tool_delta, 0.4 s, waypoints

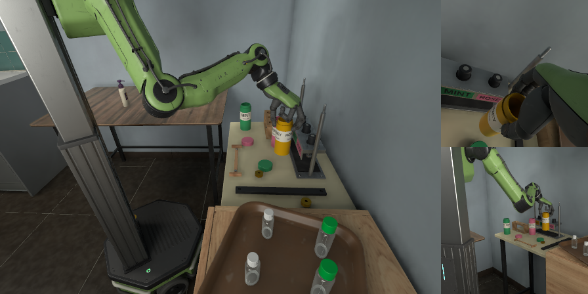R 186 333 625, 0 100 0, 88 0 -48, 45, tips 15 16 124, 24 76 125, 6 76 125, -10 42 56. Base. Camera 1292, -3 55 84, 100 6 0

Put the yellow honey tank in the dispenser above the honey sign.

R633507432501502462485t501518497i499491498m500491498r500500500
